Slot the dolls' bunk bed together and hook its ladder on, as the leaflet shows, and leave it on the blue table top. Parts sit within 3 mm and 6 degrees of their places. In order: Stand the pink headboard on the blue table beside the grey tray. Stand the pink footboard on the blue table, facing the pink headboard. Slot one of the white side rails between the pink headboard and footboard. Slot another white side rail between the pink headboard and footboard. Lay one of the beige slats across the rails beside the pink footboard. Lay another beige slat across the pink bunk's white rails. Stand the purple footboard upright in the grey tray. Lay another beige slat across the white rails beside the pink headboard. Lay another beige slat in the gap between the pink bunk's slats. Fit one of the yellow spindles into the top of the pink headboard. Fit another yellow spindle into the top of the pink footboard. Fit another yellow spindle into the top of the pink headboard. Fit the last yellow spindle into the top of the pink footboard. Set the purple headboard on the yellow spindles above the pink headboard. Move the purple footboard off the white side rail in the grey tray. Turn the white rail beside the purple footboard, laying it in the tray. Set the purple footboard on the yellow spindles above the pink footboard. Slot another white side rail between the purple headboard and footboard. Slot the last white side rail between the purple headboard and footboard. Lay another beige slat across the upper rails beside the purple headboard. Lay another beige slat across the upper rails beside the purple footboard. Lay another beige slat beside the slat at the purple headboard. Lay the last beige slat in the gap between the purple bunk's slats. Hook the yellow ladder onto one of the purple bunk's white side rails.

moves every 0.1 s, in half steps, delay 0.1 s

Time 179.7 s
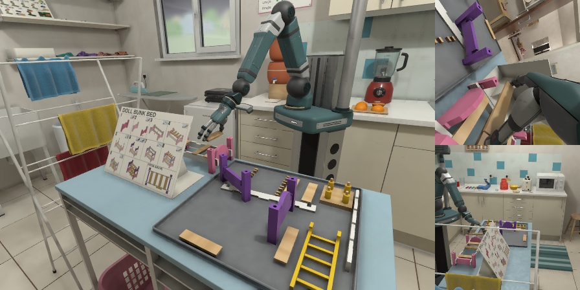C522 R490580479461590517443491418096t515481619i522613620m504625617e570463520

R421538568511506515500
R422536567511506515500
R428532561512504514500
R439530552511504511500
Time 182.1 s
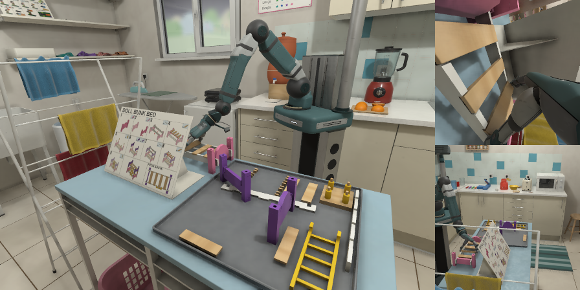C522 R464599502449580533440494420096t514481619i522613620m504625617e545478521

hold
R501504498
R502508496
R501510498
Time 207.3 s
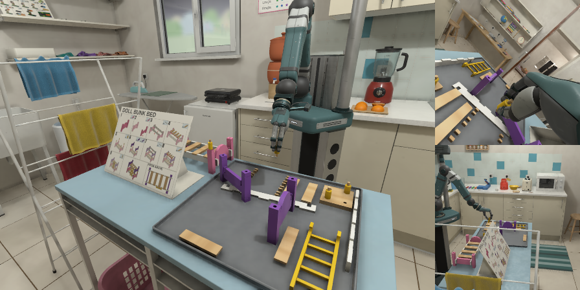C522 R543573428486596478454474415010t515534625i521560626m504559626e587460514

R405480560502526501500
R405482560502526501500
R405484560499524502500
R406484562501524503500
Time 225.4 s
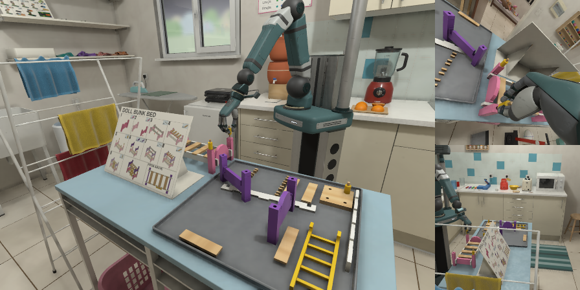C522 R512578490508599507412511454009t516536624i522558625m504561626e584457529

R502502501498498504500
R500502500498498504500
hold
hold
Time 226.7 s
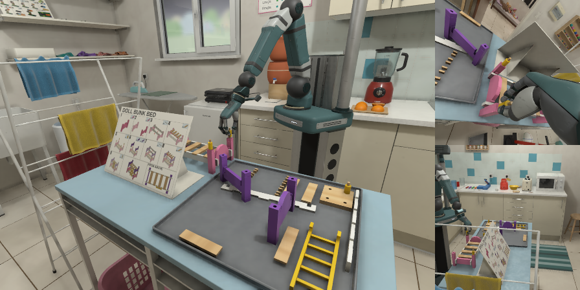C522 R512581490506600506412508453009t516536624i522558625m504561626e582458528

R502508501
R502502501
hold
hold
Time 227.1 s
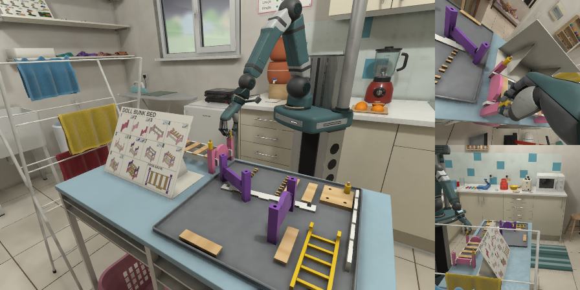C522 R512582490506600506412508453009t516536624i522558625m504561625e581458527

Rt501505499i500497499m500498499
Rt500501500i500500501m500499500
Rt500498500i500502500m500502500
Rt500496500i500504500m500504500
Rt500490499i500509499m500509499
Rt499491500i499509500m501508500
Rt499494500i499506500m501503500
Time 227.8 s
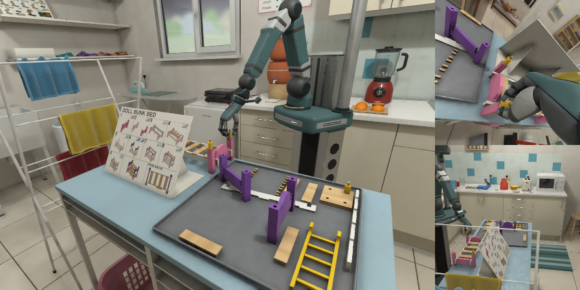C522 R512583490506600506412508453022t516529624i522565625m503568625e581458527

Ri500502500
hold
hold
hold
R500476500
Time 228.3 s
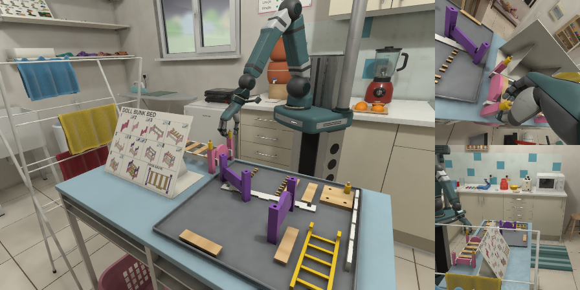C522 R512583490506600506412508453029t515525625i521569625m504569625e581458527

R501456498499498502500
R508456491499496502500
R516468478499492502500
R527486457499486502500
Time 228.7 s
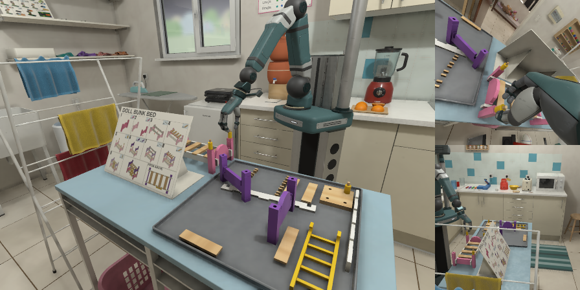C522 R513575488505600506413507451029t515525625i522569625m504569625e587457530

R541500439498480504500
R552506424496476505500
R557506413495472507500
R560508410493472506500
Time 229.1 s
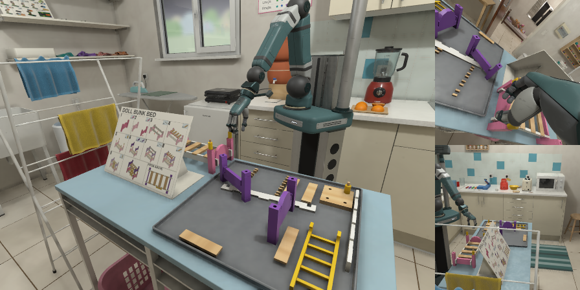C522 R522574475500600505422503437029t515525625i522569625m504569625e590456529

R564510410494472504500
R568510412494472504500
R569510414492472503500
R571512415491474505500
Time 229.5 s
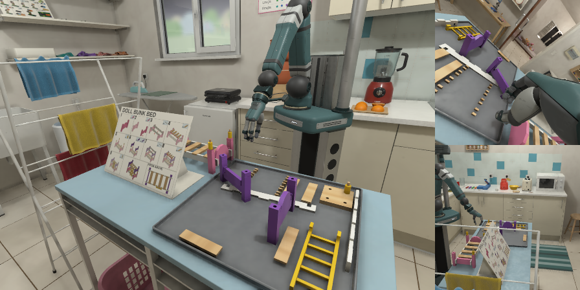C522 R535576456496600501438498422029t515525625i522569625m504569625e590457524

R574512418492474503500
R579514423492474503500
R582516426490474502500
R583518429490474502500
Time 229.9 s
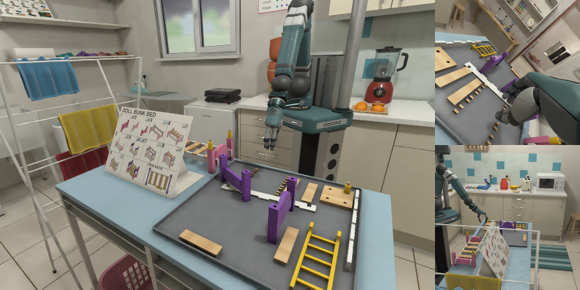C522 R549579440493600495454492411029t515525625i522569625m504569625e589458517

R585520432490476502500
R588520437490476502500
R590520441491476501500
R593522446491476501500
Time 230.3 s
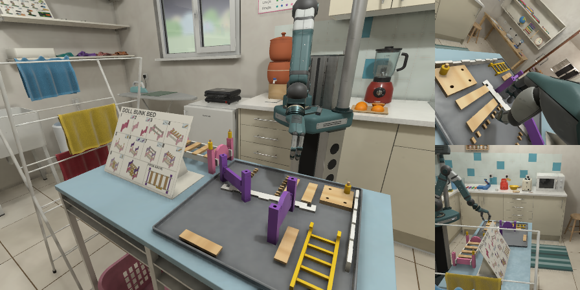C522 R566583426492599487472485405029t515525625i522569625m504569625e590461508

R595526449491476501500
R597526452489478500500
R595526456489478500500
R591524460491480501500
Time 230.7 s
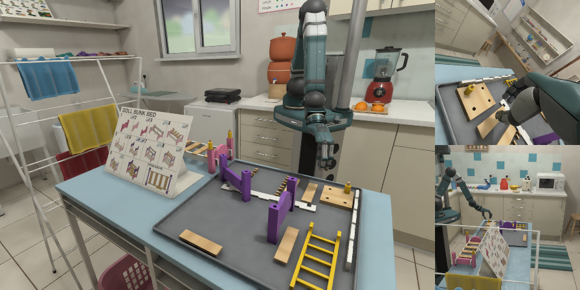C522 R586589415494598480488479403029t515525625i522569625m504569625e594465497

R581522463492482499500
R564516473494488499500
R545512482496492498500
R525506491496496498500
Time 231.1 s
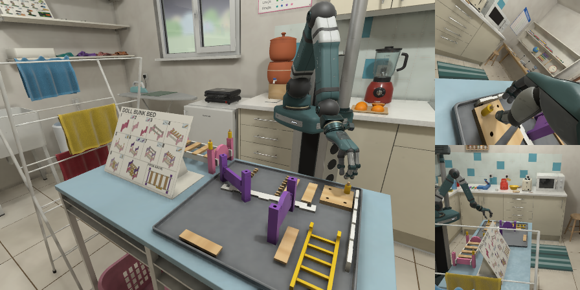C522 R601593407497597475500475403029t515525625i522569625m504569625e599470489

R510502498498498499500
hold
hold
R503516499
R503534499
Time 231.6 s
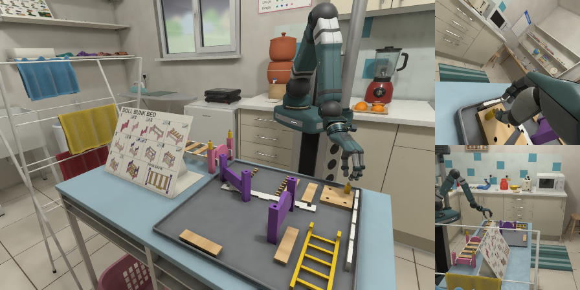C522 R603593407497596474501474404029t515525625i522569625m504569625e600471487

R500542500
R499542502
R499532502
R500522500
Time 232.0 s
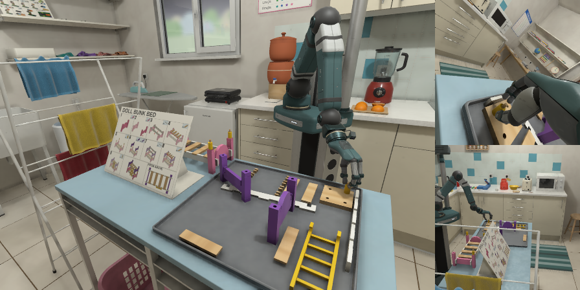C522 R603602407498596474501474404029t515525625i522569625m504569625e600476481

R500510500
hold
hold
Rt500506500i500496500m500495500
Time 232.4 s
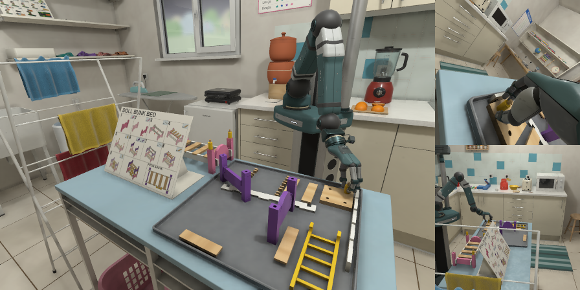C522 R603604407498596474501474404029t515525625i522569625m504569625e600478478

hold
R500500500t500506500i500496500m500495500
Rt500505500i500496500m500495500
Rt500505500i500496500m500495500
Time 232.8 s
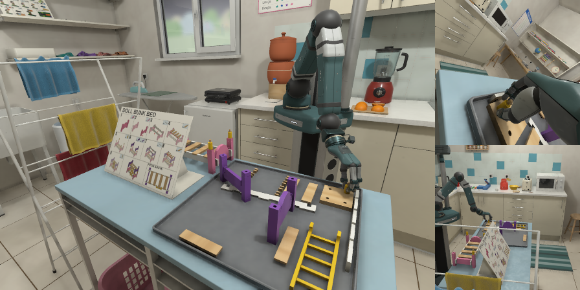C522 R603604407498596474501474404018t515531625i522564625m504563625e600478478

Rt500505500i500496500m500495500
Rt500500499i500496500m500500499
Rt500502499i500499500m500499499
Rt500507498i499498499m500497499
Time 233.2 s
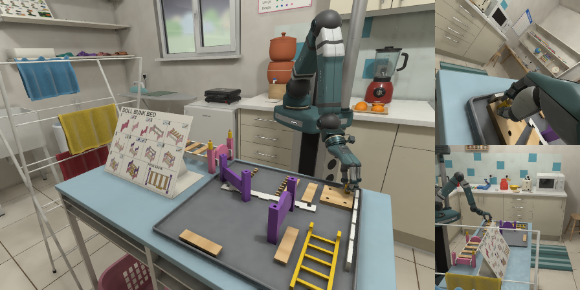C522 R603604407498596474501474404013t515532625i522560626m504561625e600478478

Rt501512497i499496498m500496499
hold
Rt500509498
R500500500
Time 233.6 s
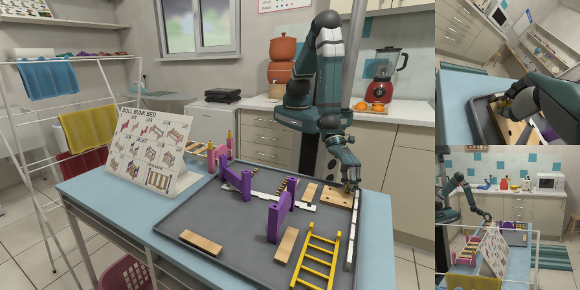C522 R603604407498596474501474404011t516534624i521561625m504561626e600478478

Rm500496499
hold
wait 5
Rt499509497
hold
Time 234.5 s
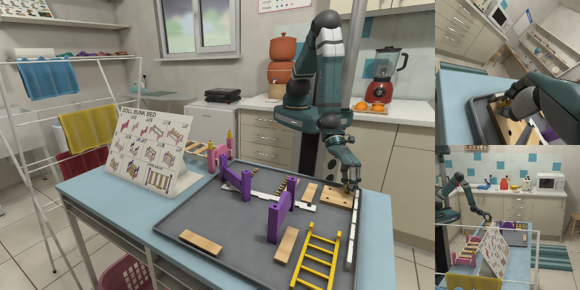C522 R603604407498596474501474404011t516534625i521560625m504561626e600478478

hold
hold
hold
R500476500
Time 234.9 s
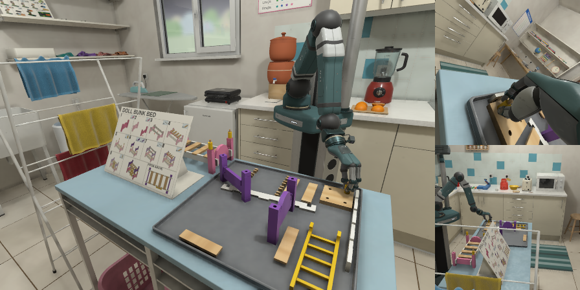C522 R603604407498596474501474404011t515534624i521560625m504561626e600478478

R499452502
R493444506500502500500
R480452511500504500500
R458464523500510500500
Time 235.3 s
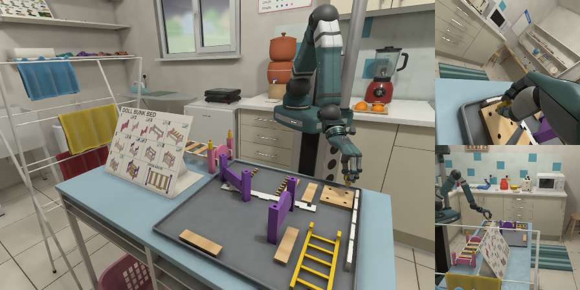C522 R602595408497596474500474404011t515535624i521560625m504561626e600473485

R433474539500516500500
R417480547500520500500
R411484551500522500500
R406486551502524501500
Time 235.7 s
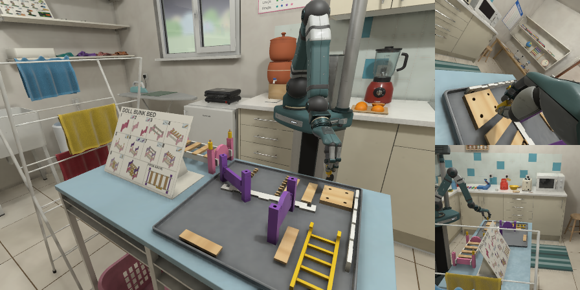C522 R585589417494596474486473405011t515535624i521560625m504561626e594466496

R406486553502524501500
R406486553500526500500
R406486553499526502500
R403486554501526503500
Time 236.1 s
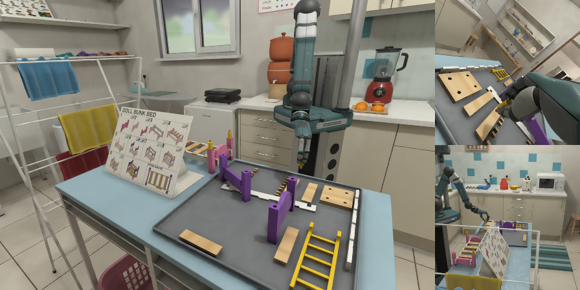C522 R568586427490596475470474408011t515535624i521560625m504561626e590463502

R404486557502526501500
R406488558502528501500
R407488560502528501500
R408488563501528503500
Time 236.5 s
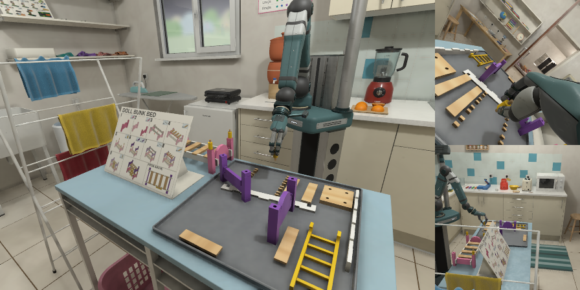C522 R548584439486597478453474416011t515535624i521560625m504561626e586461509

R407488565501528503500
R409488566502528501500
R411490566502528501500
R409490570499528502500
